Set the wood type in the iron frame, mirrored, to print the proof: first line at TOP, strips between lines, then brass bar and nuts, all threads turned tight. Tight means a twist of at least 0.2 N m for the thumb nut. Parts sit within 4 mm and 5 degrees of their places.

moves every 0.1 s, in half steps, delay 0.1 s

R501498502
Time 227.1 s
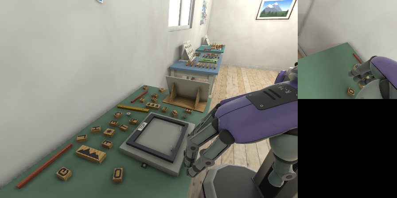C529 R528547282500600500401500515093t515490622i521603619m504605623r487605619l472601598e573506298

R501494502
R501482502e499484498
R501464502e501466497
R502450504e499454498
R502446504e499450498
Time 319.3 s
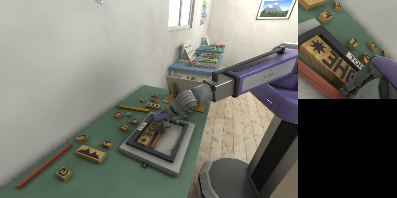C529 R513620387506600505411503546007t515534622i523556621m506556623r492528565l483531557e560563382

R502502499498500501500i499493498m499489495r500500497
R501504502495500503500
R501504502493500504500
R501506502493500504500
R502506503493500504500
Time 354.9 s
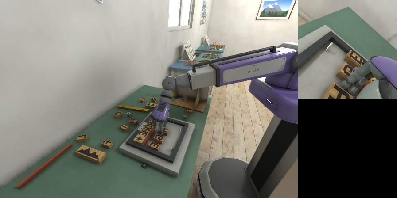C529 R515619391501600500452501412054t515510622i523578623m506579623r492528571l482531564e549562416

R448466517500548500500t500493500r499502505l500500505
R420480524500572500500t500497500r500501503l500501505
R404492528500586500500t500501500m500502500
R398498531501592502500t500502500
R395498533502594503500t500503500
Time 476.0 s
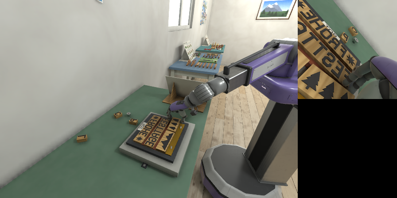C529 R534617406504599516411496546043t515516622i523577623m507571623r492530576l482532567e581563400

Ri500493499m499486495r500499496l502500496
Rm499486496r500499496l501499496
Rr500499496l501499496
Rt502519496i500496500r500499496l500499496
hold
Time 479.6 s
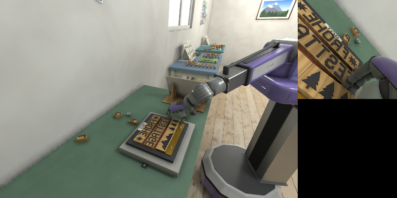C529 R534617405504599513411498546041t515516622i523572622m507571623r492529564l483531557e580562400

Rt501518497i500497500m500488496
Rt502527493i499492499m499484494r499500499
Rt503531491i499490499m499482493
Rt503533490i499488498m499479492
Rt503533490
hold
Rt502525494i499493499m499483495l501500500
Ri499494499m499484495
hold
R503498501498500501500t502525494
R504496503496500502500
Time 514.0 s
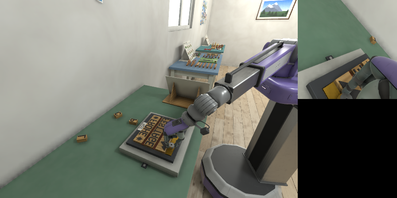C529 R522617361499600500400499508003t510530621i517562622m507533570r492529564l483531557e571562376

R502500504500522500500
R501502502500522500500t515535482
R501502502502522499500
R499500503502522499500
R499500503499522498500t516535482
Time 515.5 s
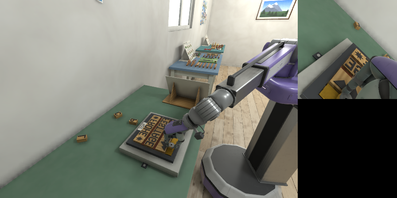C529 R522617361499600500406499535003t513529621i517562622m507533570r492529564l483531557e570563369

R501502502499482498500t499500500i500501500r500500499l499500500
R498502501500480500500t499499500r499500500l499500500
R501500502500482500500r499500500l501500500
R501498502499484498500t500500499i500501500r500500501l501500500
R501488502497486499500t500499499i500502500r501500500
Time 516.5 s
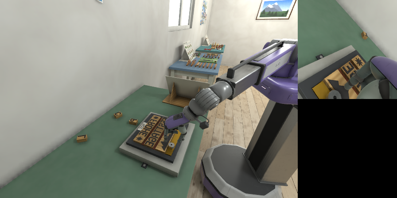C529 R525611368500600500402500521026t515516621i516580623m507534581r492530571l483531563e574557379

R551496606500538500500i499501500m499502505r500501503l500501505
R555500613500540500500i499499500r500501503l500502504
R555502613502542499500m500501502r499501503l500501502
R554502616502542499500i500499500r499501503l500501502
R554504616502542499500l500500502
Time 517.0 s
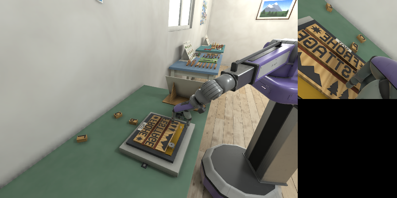C529 R539611396500600499416500554028t515515622i515580623m506536586r491531577l482532569e586557397

R554504616501542497500
R555506613501542497500
R553508610502540499500l501500501
R545510594502534499500
R534512573502528499500
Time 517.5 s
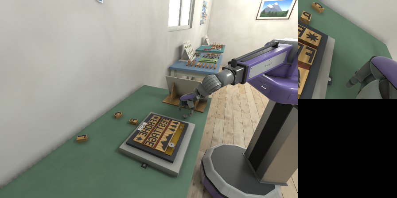C529 R552613423500600499439501579028t515515622i515580623m506536587r491532578l482532570e595557414

R523516549502520499500
R516518530502512499500
R508510516
hold
hold
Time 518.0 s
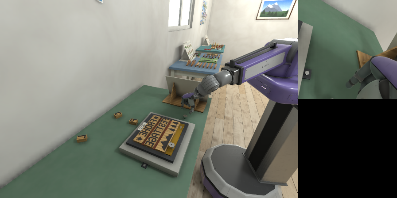C529 R555617430500600499447501585028t515515622i515580623m506536587r491532578l482532570e596560418

R501500502
hold
hold
hold
R499500503
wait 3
R502512504t500503500
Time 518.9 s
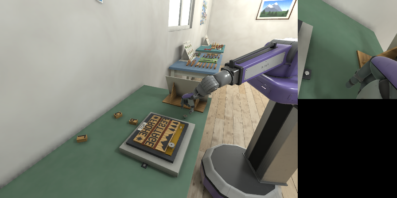C529 R555617431500600499447501585028t515515622i515580623m506536587r491532578l482532570e596560418

R501524506t500504500i500499500
R502530508502498499500
R501528506
R502526504i500499500
R501522502t500501500
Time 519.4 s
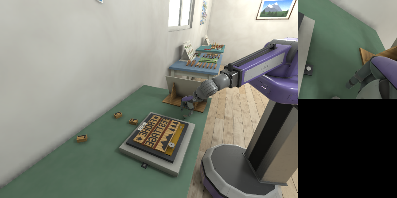C529 R555623432501600500446500584024t515519622i515579623m506536587r491532578l482532570e595566418

R501518502t500496500
R501516502
R502512504
R501508502
R501504502t501505499m500500499
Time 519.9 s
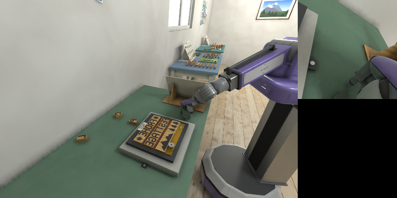C529 R555628432501600500446500584027t515515622i515578623m506536587r491532578l482532570e595570418

R501502502t500502500i499503500m501500500
Rt500505500i500499500m500500501
Ri500499500m500500501
Ri500499500
Rt500502500
Rt500503500i499500500
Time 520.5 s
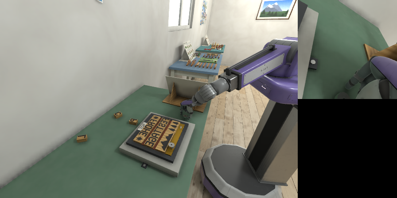C529 R555629432501600500446500584021t515522622i515578623m506536587r491532578l482532570e595570418

Rt500503500
Rt500503500
Rt500504500i501502500
hold
Rt500499500i501505500
Rt500503499i500499500m500500498r500499499l501500500
Rt500508498i500494500m500498496r501499496l501500497
Rt499500500i500502500m500500499r500499500l500501501
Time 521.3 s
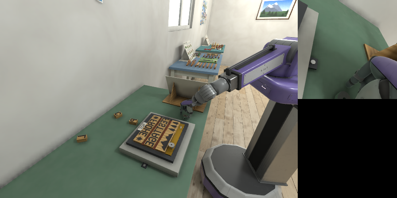C529 R555629432501600500446500584018t515526622i516580623m506536586r491531578l482532570e595570418

Rt500498501i500501500m500500501
Ri500499500r500500501
Ri499493500l501500501
Rt500499500
Ri500495500
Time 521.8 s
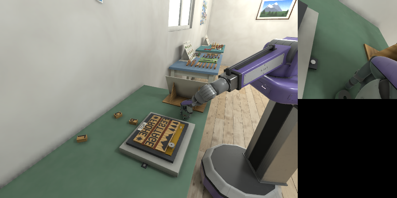C529 R555629432501600500446500584015t515525622i515576623m506536586r491531578l482532571e595570418

Ri500496500
hold
hold
Rt500503500i500493499
Rt500505500i501492499
hold
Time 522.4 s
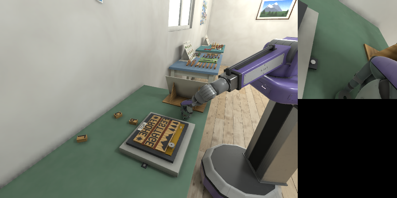C529 R555629432501600500446500584011t515526622i515568623m506536586r492531578l482532570e595570418

Rt500501499i500502500
Rt500505498i500498500m500500499r500500499l500500499
Rt501510497i501492499m500498496r500499496l501499497
Rt501511497i501488498l502499496
Ri502488498m500498496r500499496
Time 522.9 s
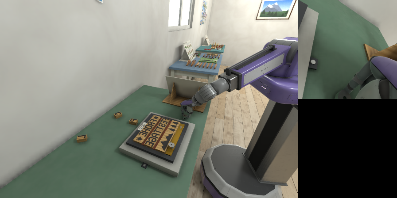C529 R555629432501600500446500584006t515529621i515566623m506535583r492530576l482531568e595570418

Rt501512497i502487497m500498496r500499496l502500496
Rm500498496r500499496l501499496
Rt501510497i501490498m500499496r500499496l501499496
Rt500507498i500494499m500499496r500499496l501499496
Rt500506499i500496499m500499496r500499496l501500498
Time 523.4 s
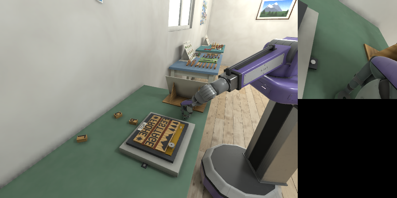C529 R555629432501600500446500584005t515529622i515565623m507533578r492529571l483530562e595570418

R501496502t500505499i501495499m500500497r500500497l500501499
R501486502i501494499l500501501
R500472500m500501500
R495452496500494500500
R486438487500484500500
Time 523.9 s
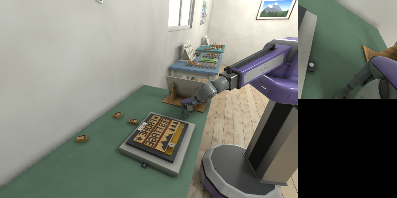C529 R555623431501600500445500584006t515529622i515566623m507533575r492529569l483531561e595566418

R466432466498462501500
R449436446498438501500t501506498
R443456431501422502500t501508498i501492499r500501498
R446476422499414503500t501509498i501491499m500500498r500500497l501500500
R456490421498410501500t500509497i501489498m500500497r500500496l501500498
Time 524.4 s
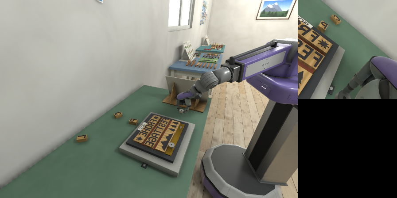C529 R543611417501600501410500543005t516529622i515565623m507533575r492529568l483531561e592555416

R468494422498408501500t500511497i501489498m500499496
R481498429496410502500t501513496i502488498m500500496r500500496l500500498
R491500437496414502500
R499500451496426502500r499500497
R505502461496442502500i501490498l501500500
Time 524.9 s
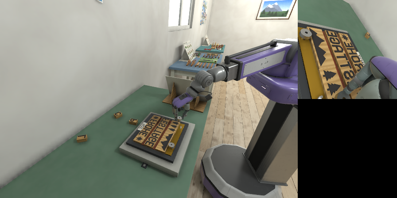C529 R538610399500600502405500469005t516528622i516564623m507533571r492529565l483531557e587555418

R508506476496458500500
R508510485497472499500
R505508493497484499500
Rt500512497i501492499
Rt500508498i501496499
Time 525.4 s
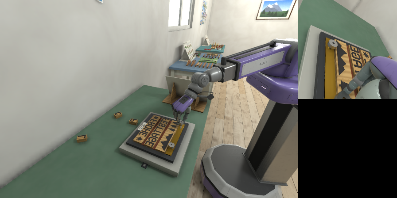C529 R539612395500600500415500448005t516528622i515564622m507533570r492529564l483531557e585557420

Rt500507498i501497499m500500502r500501500l501500503
Rm500500504r500501501l501500504
Ri500496499m500500504r500501502
R501502502t500506498m500500504l501501503
R502506504500502500500
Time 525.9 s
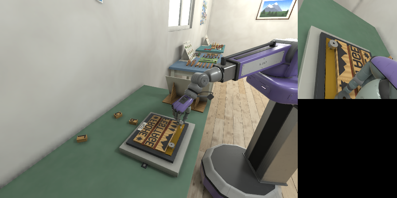C529 R539612395500600500414500448005t516529622i515566623m507533575r492530567l483531560e585557420

R504506503
R504506503
R501506502t500505499i501494499r499500500l500500502
R501506502
R501506502
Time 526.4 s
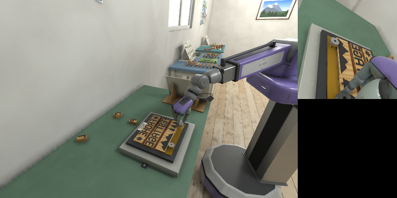C529 R539614395500600500414500449006t516529622i515566623m507533576r492530569l482531561e585559420

R501498502
Rt500506499i501493499
Rm500500499r500500498l501500500
hold
Rt500507498r500500497
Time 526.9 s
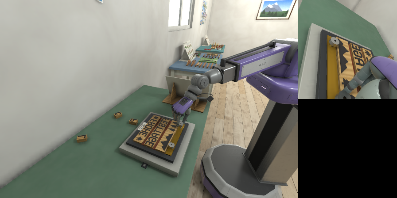C529 R539614395500600500414500449005t515529622i516566623m507533576r492530568l482531561e585559420

hold
Rt500506498i500494499m500500499l501500500
R503494501r500500499l501500501
R503490501t501505499m500500501
R501486502i501494499
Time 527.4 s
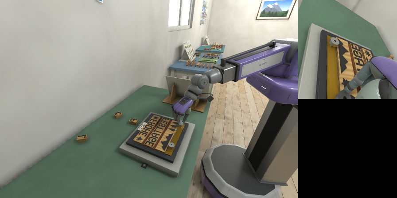C529 R539614395500600500414500449005t515529622i515566623m507533575r492530568l482531560e585559420

R501486502t500505499r500499500
R501490502
R501494502
hold
hold
hold
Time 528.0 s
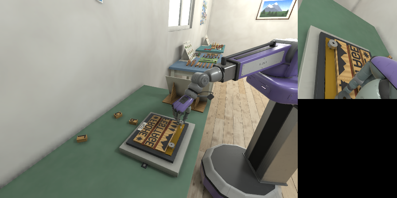C529 R539612395500600500414500449006t515528622i515565623m507533576r492529568l483530561e585557420

R501500502
R501504502
R502508504
R502508504
R501506502
R503506501
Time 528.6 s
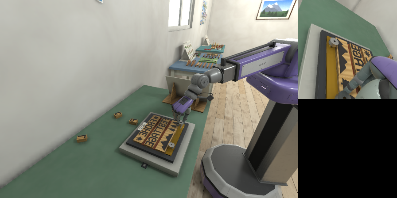C529 R539614395500600500414500449006t515528622i515565623m507533576r492529568l483530561e585558420

R503506501502498499500
R501506502
R501498502500500500500t501507498i501493499r500500499l501501501
Rt502508498m500500499r500500498
Rm500500498l501500500
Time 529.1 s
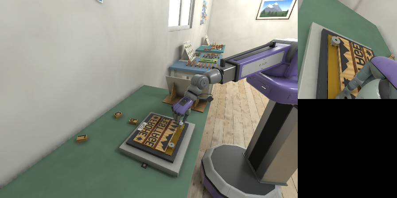C529 R539614395500600500414500448005t515529622i516565623m507533576r492529568l483531561e585559420

Rr500500497l501500499
hold
hold
R501492502t500506498i500496499
R501488502r499500500l501500501
R501486502m500500501l501500502
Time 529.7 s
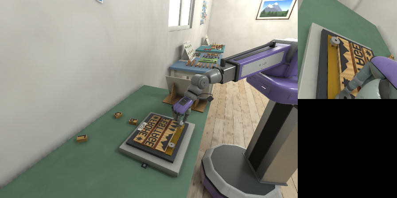C529 R539614395500600500414500448005t516529622i515565623m507533574r492529567l483531560e585559420

R501486502i501494499r499500501
hold
hold
hold
R503500501
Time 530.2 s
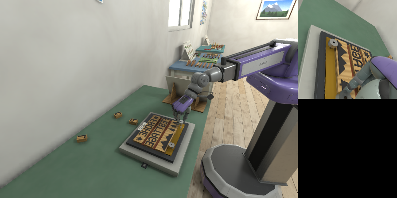C529 R539612395500600500414500448005t516529622i515566623m507533575r492529568l483531561e585557420

R503504501
R503506501499500498500
R503508501
R503508501
R501506502
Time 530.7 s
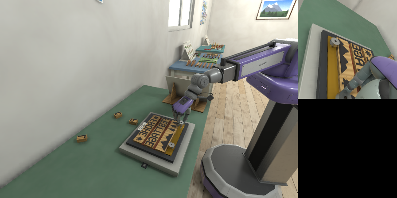C529 R540614395501600500414501449005t516529622i515566623m507533575r492529568l483531561e585558420

R501506502
R501506502
R503506501
R503506501
R501506502
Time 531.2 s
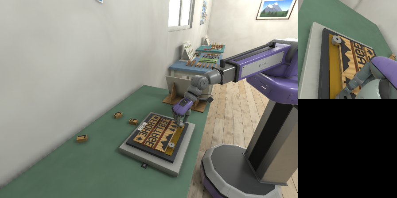C529 R540616395501600500414501448005t516529622i515566623m507533575r492529568l483531561e585560420

R501506502
hold
R501498502t500507498m500500501l501501501
Ri501494499r500500499
Rm500500499r500500498l501500500
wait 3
R501498502500538500500t500505499i500496499
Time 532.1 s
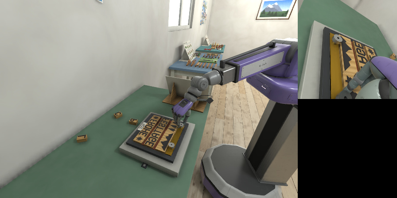C529 R540617395501600500414501449005t515529622i516565623m507533575r492529568l483531560e585561420

R503500501500578500500t500502500i500499500r500500499l501500500
R503498501500596500500t500499500i500501500r500500501l500500501
R503498501501592502500r500500501l500500501
R512496498502562504500t501499500i500500499r499500500l500500501
R525498500502526504500t501499500r500500499l501500500
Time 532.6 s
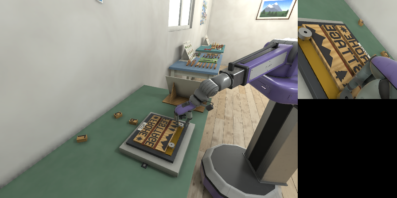C529 R540617394501600499401501510008t514527622i516567623m507533575r492529569l482530561e590561408

R533498519t500498500i500500499
R524498537
R481498537i501491499
R439500521i501491499
R447500490t500499500i500498500m500500504r499500503l500500502
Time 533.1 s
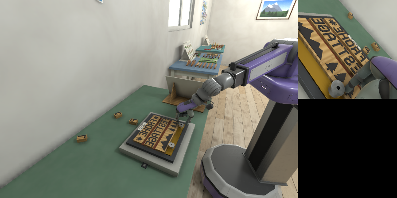C529 R538617400500600499401500515010t515525622i516568622m507533574r492529568l483530560e589561409

R480498463i499502501m500500506r499502505l500501506
R494496449m500501506r499502505
R491498448t511502500m500501504r500501503l500501505
R525498457t516509500m500501503r500500502
R563500478t514515499m499501503
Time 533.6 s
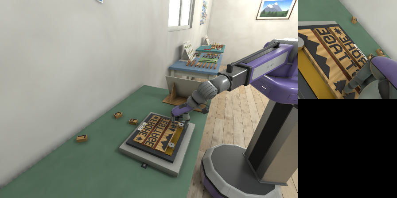C529 R537617389500600500401500515017t514520622i515570623m507534581r492531575l482531566e587561400

R557498513t503506499i500501500m499501503r500500502l500501502
R524496542t498501500m500501503l500501502
R510498553t496499500m500501503r500501502l500501502
R511500560t497498500m500501502l500501502
R479498545i499492499
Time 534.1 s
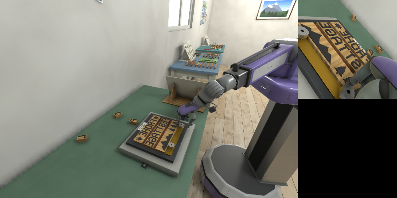C529 R544617396500600499401500515017t516525622i515578623m506535586r492531577l482532569e594561405

R440498523i500492499
R445498490i500498499
R479498464i500501500l500500501
R494498449
R493498447t510503501
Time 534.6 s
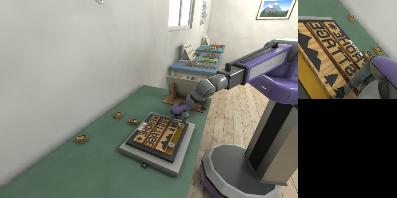C529 R536617396500600500401500515018t504520621i515570622m506536586r492532578l482532570e586561407

R526498455t516509501
R562498476t515516499
R557498513t504506499
R524498542t499500499
R510500553t497498500
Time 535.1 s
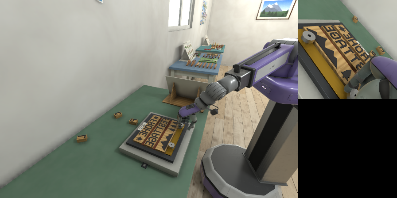C529 R543617392499600499401499515014t518526622i517574623m506536586r492532578l481532570e594561403

R512500557t497498500
R478498543i498491500
R437498522i500492500m500500501
R444498489i500498500
R480498463i500501500
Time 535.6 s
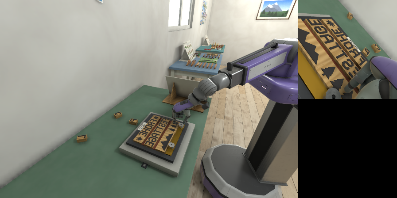C529 R536617399500600500401501515015t513523622i515569623m506536587r492532578l481532570e586561409

R494496449
R493498447t510503501
R527498456t516509501
R563500478t514516499
R557498513t503505499
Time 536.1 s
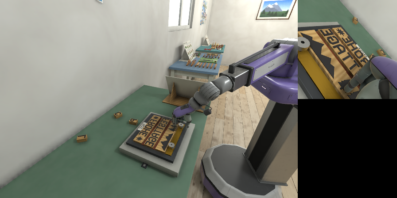C529 R541617389500600500401500515014t517524622i515571623m506536587r492532578l481532570e591561400

R521496541t498500500
R509498552
R512500557
R478498543i499491500
R437498522i500491500
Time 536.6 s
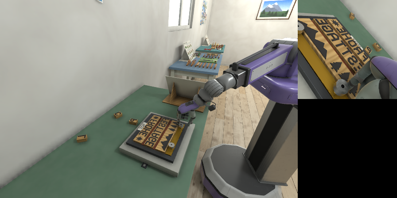C529 R543617399500600499401500515015t516524622i515572623m506536587r492532578l481532570e593561409

R444498489i500498500
R479498464
R494496449i500502500
R493498447t510503500
R527498456t516510500
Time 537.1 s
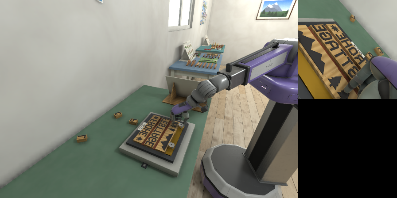C529 R535617392500600500401500515026t507512623i515571623m506536587r492532578l481532570e585561402

R563500478t513516498
R557498513t503505499
R523498540t498500500
R510498553
R512498557
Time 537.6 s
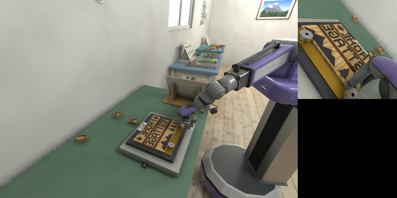C529 R543617394500600499401500515017t516525622i516578623m506536587r492532578l481532570e594561406

R478498543i499491499
R439498521t499499500i500492499
R445500490i500498500
R482498466i500501500
R504496469i500502500
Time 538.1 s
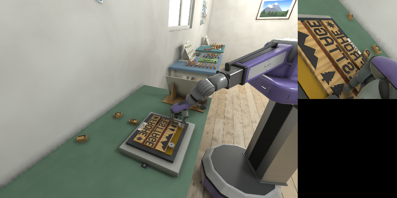C529 R536617397500600500401500515016t507522622i515570623m506536587r492532578l481532570e586561407

Rt509502500
Rt513506500
Rt514508499
Rt513511499
Rt512513498
